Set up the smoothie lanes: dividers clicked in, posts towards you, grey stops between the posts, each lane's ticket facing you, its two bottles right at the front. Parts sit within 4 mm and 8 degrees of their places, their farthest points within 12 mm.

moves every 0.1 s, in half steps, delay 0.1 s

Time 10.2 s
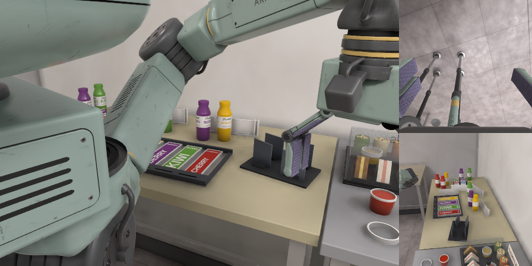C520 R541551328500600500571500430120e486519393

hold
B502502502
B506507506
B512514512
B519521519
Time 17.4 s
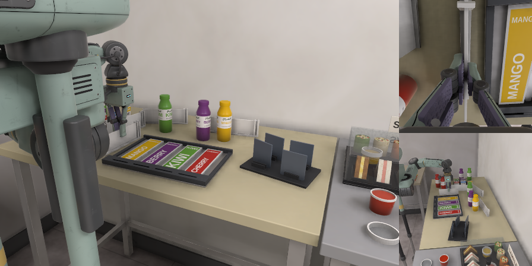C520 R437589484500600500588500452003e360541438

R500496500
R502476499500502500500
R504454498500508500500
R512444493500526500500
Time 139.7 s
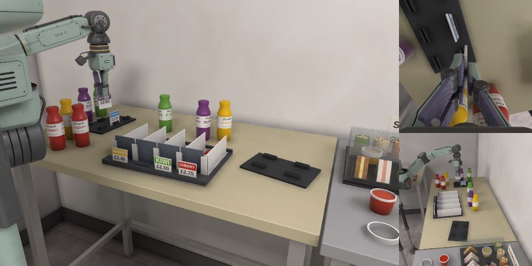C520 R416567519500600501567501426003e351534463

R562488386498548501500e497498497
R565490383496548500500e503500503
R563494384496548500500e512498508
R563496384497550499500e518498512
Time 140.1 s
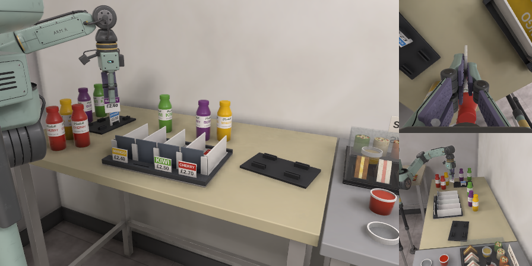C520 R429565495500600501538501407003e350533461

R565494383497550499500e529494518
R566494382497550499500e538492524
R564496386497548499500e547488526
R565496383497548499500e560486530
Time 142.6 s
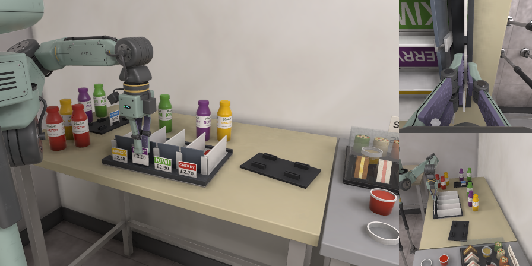C520 R460585439500600501459501409003e378533476

R500512500
R500512500
R500516500
R500514500
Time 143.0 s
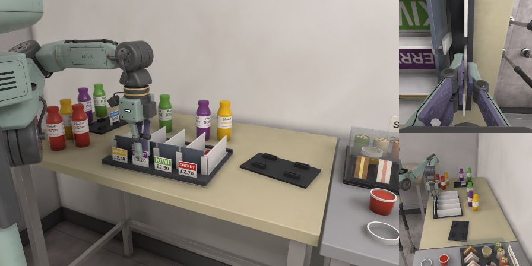C520 R460587439500600501459501409003e378534476

R500510500
hold
hold
R500500500500500500510
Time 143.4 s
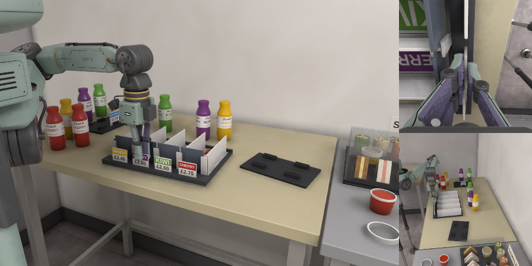C520 R460589440500600501459501409003e378535477

hold
hold
hold
hold
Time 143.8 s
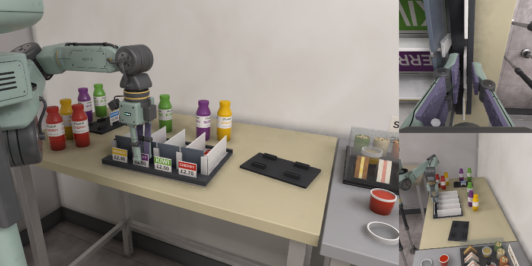C520 R460589440500600501459500409016e378535477

R500482500e498486494
R500456500e496476491
R498424501e499468487
R495398504500498500531e498462484
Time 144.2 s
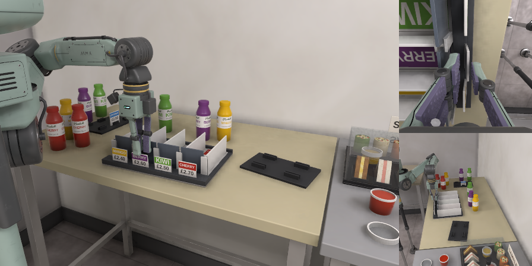C520 R460582440500600501459501409016e378532476

R489392511e491462482
R479398517500498500500e484470481
R463422532500496500500e465490482
R445458546500492500500e444514484
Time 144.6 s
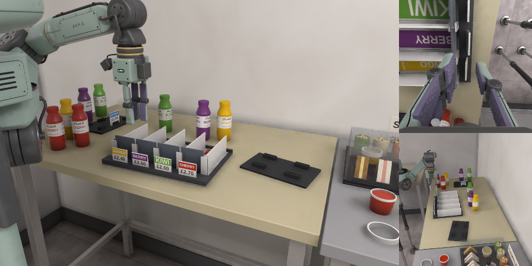C520 R456561442501600501460501408034e376525472

R425482565498490501500e416520469
R409492578499488503500e391508445
R400494584501486502500e388500427
R400494584501486502500e400494420
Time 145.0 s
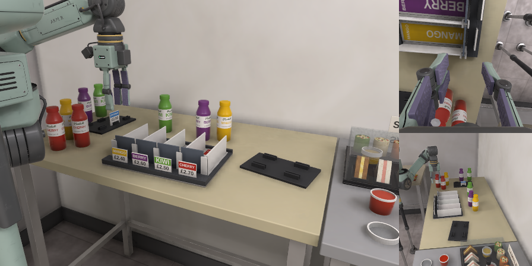C520 R437556458500600500469500405047e353528461

R399496586500486500500e417498424
R399496586501486502500e430492425
R402498583501488502500e447500439
R409502578501488502500e460494445
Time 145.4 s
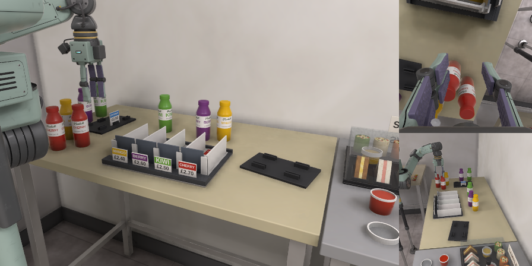C520 R416555476500600499478499402047e338528446

R425506565503490501500e471492456
R442510549503492501500e482496471
R470510527
R487506512
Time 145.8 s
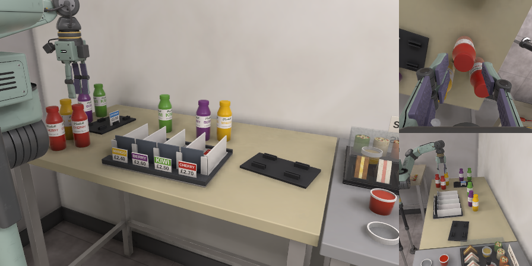C520 R404557486501600500484500401047e334527440

hold
hold
hold
R502510499500484500500
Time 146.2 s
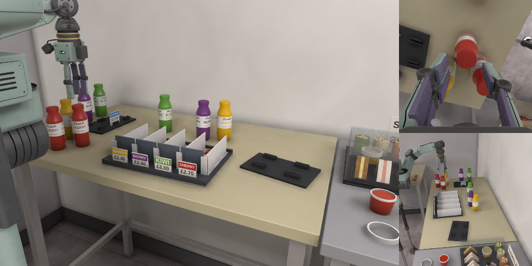C520 R404557487500600500484500401047e333528440

R501520497500470500500
R500526496500464500500
R499528498500466500500e494492485
R500536500500478500500e494500490
